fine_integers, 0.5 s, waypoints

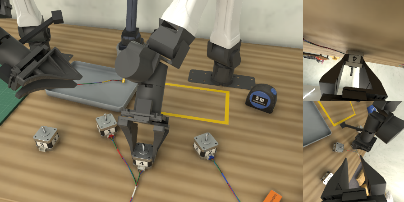R 350 -23 154, 9 80 -60, 27 56 78, 38. L 411 144 17, 73 1 -68, -1 100 0, 42. Camera 797 250 509, -75 -17 -64, -22 97 0
35026,-2254,15360,-4397,-27408,-13896,3766,41059,14402,1750,-95,23229,87,4166

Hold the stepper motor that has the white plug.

35869,-876,15572,-4154,-27323,-13833,3766,39713,14159,2987,146,23748,-477,3165
